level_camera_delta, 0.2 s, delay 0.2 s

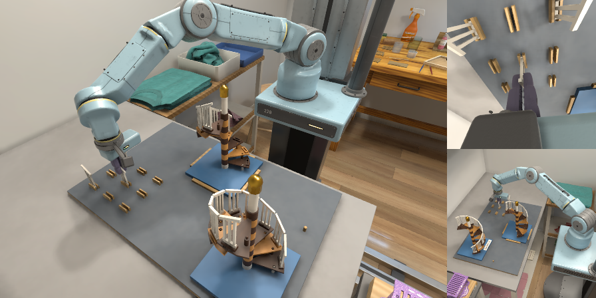R -295 486 508, 0 100 0, 57 1 82, 4. Base. Camera 566, -1 64 77, 100 1 0

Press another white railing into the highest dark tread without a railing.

R500494500500500500496
